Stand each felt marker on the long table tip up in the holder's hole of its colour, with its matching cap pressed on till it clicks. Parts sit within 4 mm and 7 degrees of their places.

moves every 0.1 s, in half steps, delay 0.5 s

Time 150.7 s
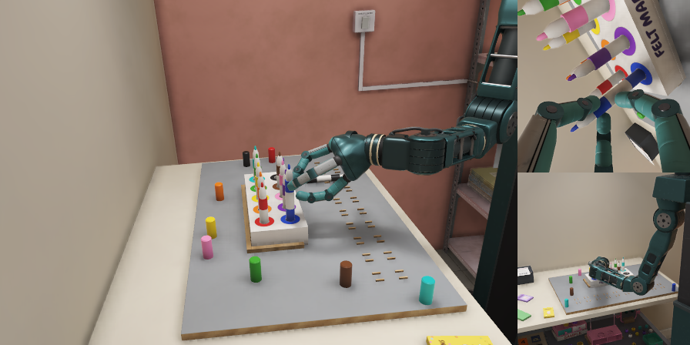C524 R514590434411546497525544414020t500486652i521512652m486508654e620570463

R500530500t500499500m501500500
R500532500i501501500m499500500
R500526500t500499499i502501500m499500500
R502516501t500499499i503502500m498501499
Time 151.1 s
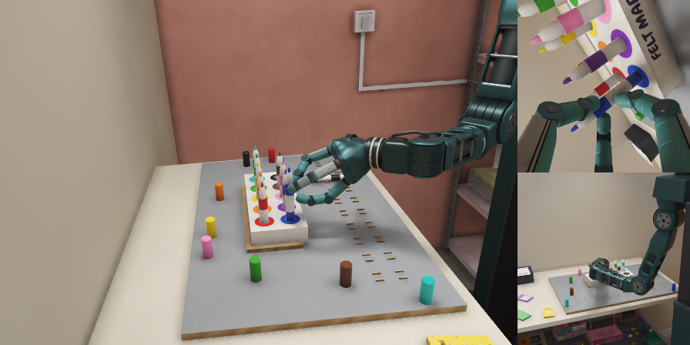C524 R514591434411546497525544414020t500486652i521512652m486508654e620570463

Rt500498499i503502500m498501499
R509498500t500493500i504502500m494504499
R515496500i502501500m495503499
R524490500i500500501m497502499
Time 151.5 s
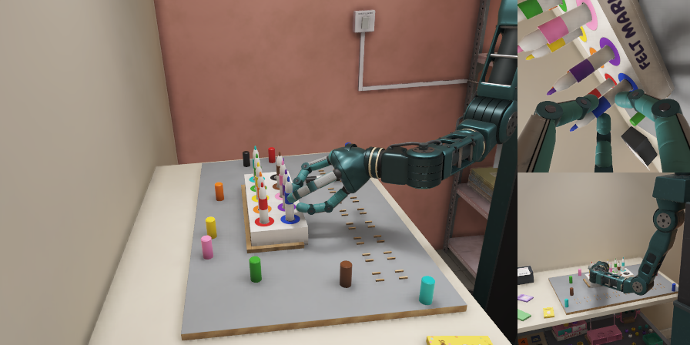C524 R514597434411546498525544414024t500484653i522513652m484509654e620570462

R532484506498502499500i498499500
R538488527489510490500t500499500i497498500
R540496552479520484500i496498500
R543506582468532474500
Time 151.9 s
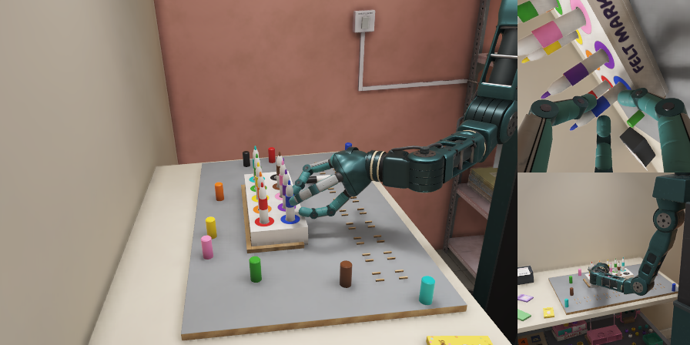C524 R516597434411546497526544414034t500478652i526515652m479512653e621571463

R544512604460540468500
R542516614459540465500
R538518617461538466500
R536520621464536468500
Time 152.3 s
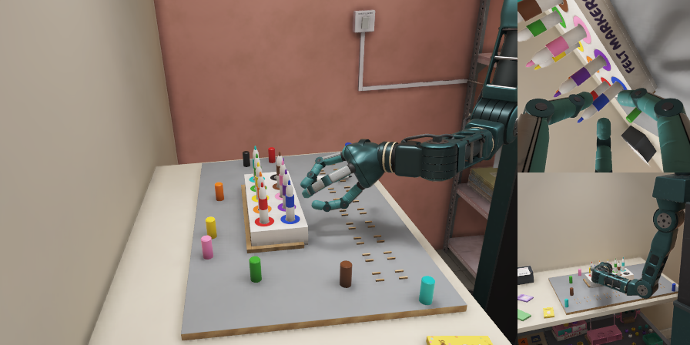C524 R524595440414552500521535409034t500476652i523513652m479512652e626572467

R534522622468534470500
R529522617471532473500
R526520609472528476500
R520512589476524480500
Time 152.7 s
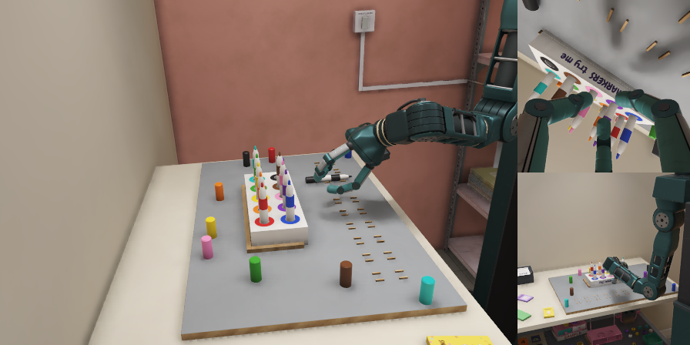C524 R534599464430572504498503400032t500476652i521512653m479512652e630574474

R513506566483518483500
R507502536492510489500
R504500511499504497500
hold
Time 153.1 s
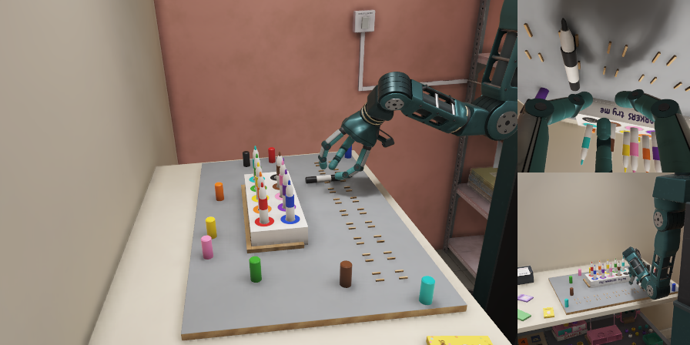C524 R541604489447585498473481405032t500476652i521512653m479512652e629574479

hold
R498512499
R498526499
R499532497
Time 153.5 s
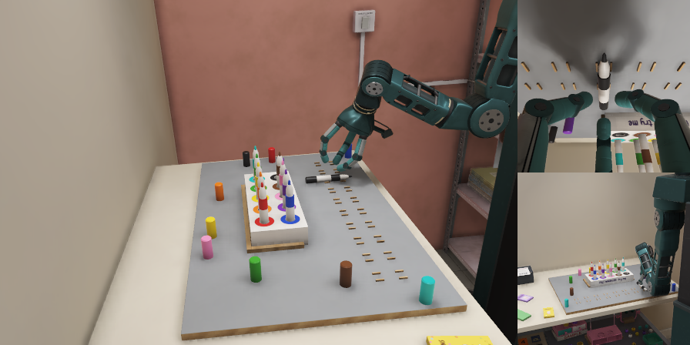C524 R543605498454588495464476410032t500476652i521512653m479512652e625573481

R501532498
R501524498
R500516500
hold
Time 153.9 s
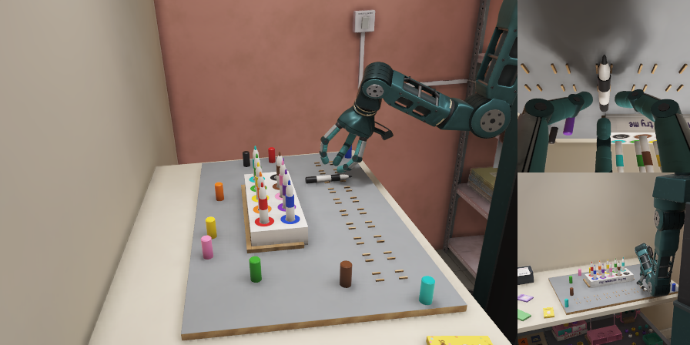C524 R543608498453588496463477410032t500476652i521512653m479512652e626573481

hold
hold
hold
Rt500509500i492496500
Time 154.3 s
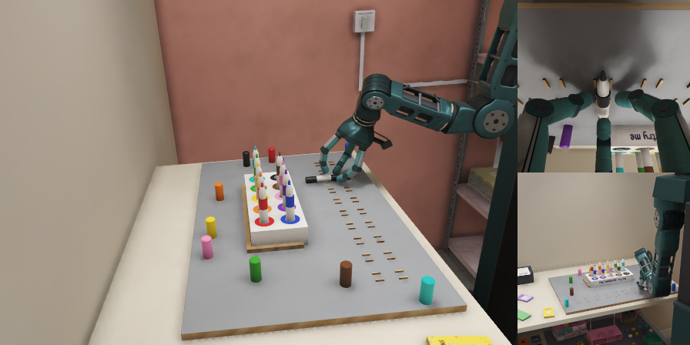C524 R543613498453588496464477410032t500476652i521512653m479512652e628574481

Rt500510500
Rt500509500i492495500
hold
Rt500505499i493496498
Rt500507499i491495497
Rt500508498i488493495
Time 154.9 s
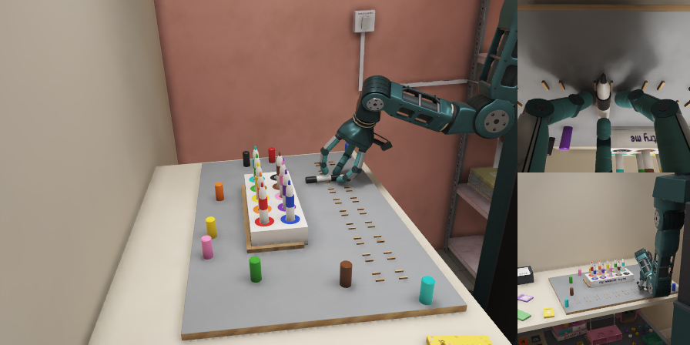C524 R543613498453588496464477410028t500480653i519511653m479512652e628574481

Rt500510496i487492493
Rt500510494i486492492
Rt500511493
hold
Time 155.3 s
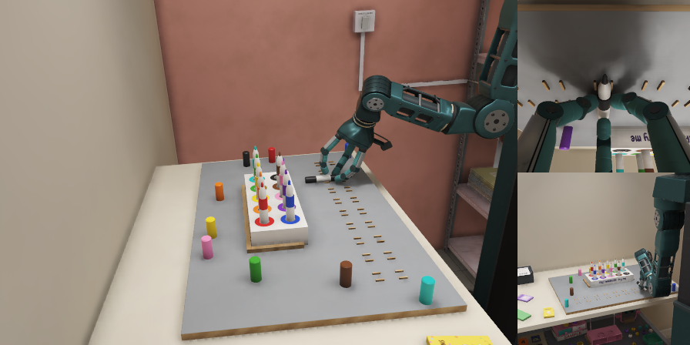C524 R543613498453588496464477410021t500484653i515509654m479512652e628574481

hold
R500488500
R498476499499502502500
R493474497488514503500
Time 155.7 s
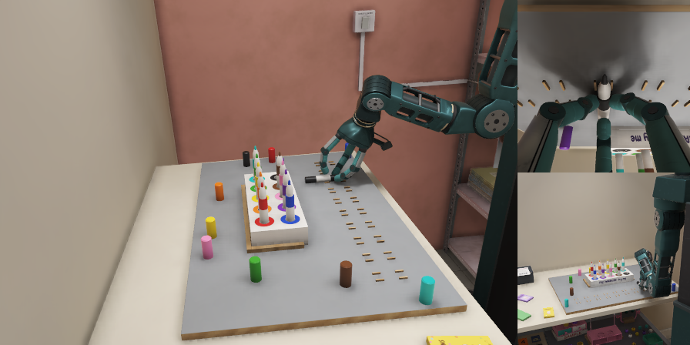C524 R543613498453588496464477410020t500485653i514508654m479512652e628574481

R487480494475528506500
R478484494463540509500
R470486493454548509500
R466488493451550510500
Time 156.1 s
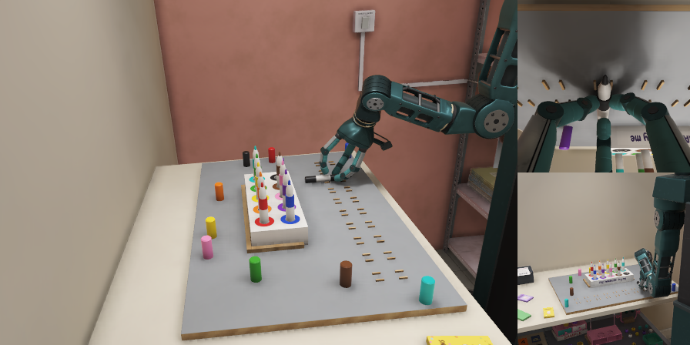C524 R543611498453588496463476410020t500485652i514508654m479512652e627574481

R462486491448552511500
R460484490447552510500
R456482490447550509500
R456476486446550506500
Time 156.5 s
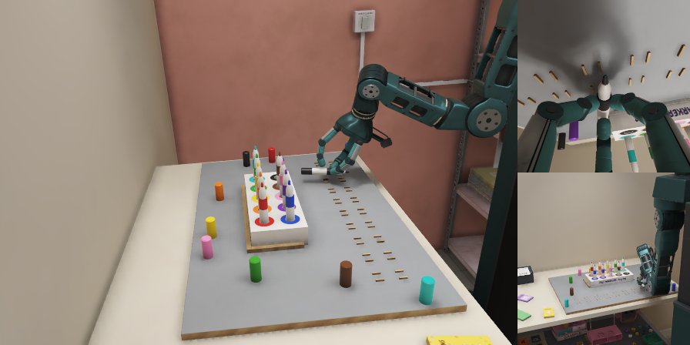C524 R539607496446584489446456428020t500485652i514508654m479512652e622572483

R457470482446550503500
R461466475445546499500
R464464468443544493500
R470458466441542485500
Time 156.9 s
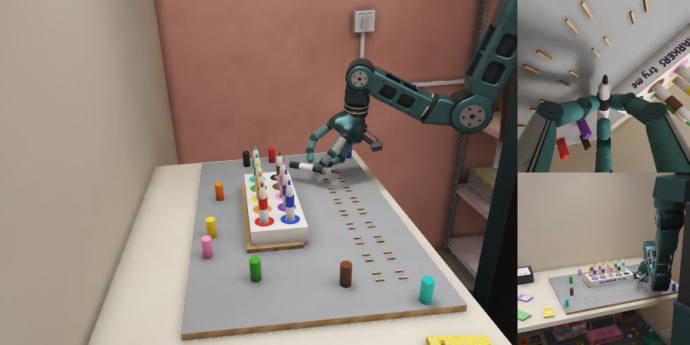C524 R530604494434573482431432476020t500485652i514508654m479512652e616571486

R477456469440540483500
R481460475439536480500
R483466483437532479500
R482474496437530479500
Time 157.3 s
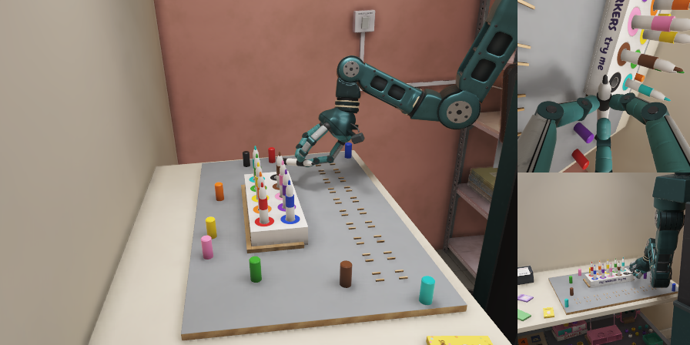C524 R521597489426564480433433531020t500485652i514508654m479512652e611569489

R480484504434530480500
R479492512433528482500
R481498518435526483500
R483504518445522485500
